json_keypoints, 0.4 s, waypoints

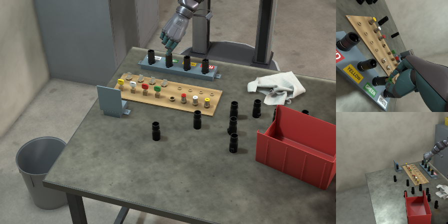R 708 -60 79, 3 -40 -92, 100 1 3, 0, tips 15 35 122, 16 64 122, 7 33 70, -8 28 65, -17 31 57. Base. Camera 2237 465 1192, -71 -25 -66, -31 95 -3
{"arm": {"points": [704.2, -12.4, 189.3, 697.7, -60.0, 78.9, 717.6, -59.7, 79.4], "thumb": [15.2, 34.8, 122.2], "index": [15.7, 63.6, 122.3], "middle": [6.9, 32.7, 69.9], "ring": [-7.5, 28.3, 64.6], "little": [-16.7, 30.9, 56.7]}, "base": [0.0, 0.0, 0.000]}

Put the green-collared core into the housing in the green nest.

{"arm": {"points": [704.0, -12.1, 189.6, 694.7, -59.3, 79.0, 719.0, -59.2, 79.6], "thumb": [15.2, 29.0, 121.2], "index": [15.9, 68.3, 122.3], "middle": [6.9, 32.7, 71.2], "ring": [-8.0, 28.3, 66.0], "little": [-16.1, 30.9, 57.3]}}
